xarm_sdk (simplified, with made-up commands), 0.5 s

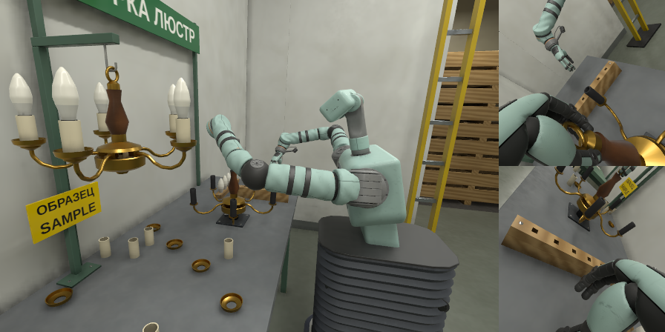R 463 -440 121, 0 0 -100, 50 87 0, 46, tips 13 10 105, 20 68 105, 5 68 106. L 572 3 241, 0 0 -100, 16 99 0, 18, tips 12 -24 104, 20 -54 105, 6 -55 105. Base. Camera 246 972 498, 25 -94 -24, -96 -26 2
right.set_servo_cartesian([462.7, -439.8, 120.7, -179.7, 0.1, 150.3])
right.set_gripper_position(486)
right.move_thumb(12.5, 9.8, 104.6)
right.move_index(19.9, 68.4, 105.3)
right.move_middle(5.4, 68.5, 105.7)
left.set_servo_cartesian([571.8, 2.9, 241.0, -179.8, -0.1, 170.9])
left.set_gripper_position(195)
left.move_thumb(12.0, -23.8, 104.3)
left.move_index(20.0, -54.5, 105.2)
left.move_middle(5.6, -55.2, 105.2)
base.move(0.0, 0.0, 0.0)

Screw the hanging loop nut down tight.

right.set_servo_cartesian([462.3, -439.9, 120.8, -179.7, 0.1, 150.3])
right.set_gripper_position(488)
right.move_thumb(12.2, 9.0, 104.6)
right.move_index(19.7, 68.4, 105.3)
left.set_servo_cartesian([571.4, 2.7, 241.2, -180.1, -0.1, 172.5])
left.set_gripper_position(301)
left.move_thumb(12.4, -18.1, 103.7)
left.move_index(19.9, -61.2, 105.2)
left.move_middle(5.3, -61.2, 105.2)
